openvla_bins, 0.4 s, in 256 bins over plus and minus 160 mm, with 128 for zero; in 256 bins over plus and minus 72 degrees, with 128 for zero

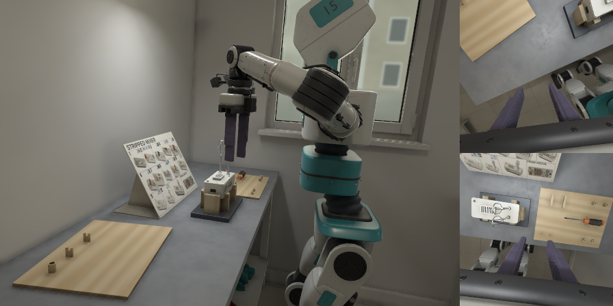R 55 -130 1419, -7 98 18, 25 -16 95, 45. L 16 5 890, -6 98 21, 51 -15 85, 55. Base. Camera 486, 6 -98 -20

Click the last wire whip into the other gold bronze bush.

136 126 138 128 128 128 90 128 128 128 128 128 128 109 128 128 128
